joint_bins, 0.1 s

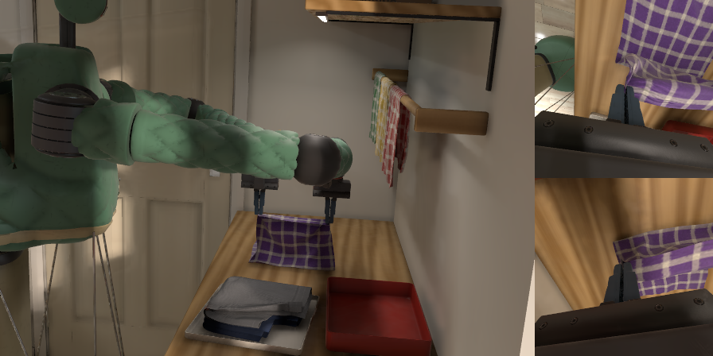R joints 85 13 -96 85 85 -82 -3, 801 131 965, 0 -1 -100, -96 26 0, 2. L joints 74 54 -86 128 77 -88 -32, 593 190 977, -1 -2 -100, 96 -27 0, 2. Torso joints 753. Base. Camera 251 -1641 1529, 19 95 -23, 98 -18 5

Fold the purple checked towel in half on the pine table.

128 123 124 122 129 128 128 0 126 132 128 126 129 134 122 0 128 128 128 128
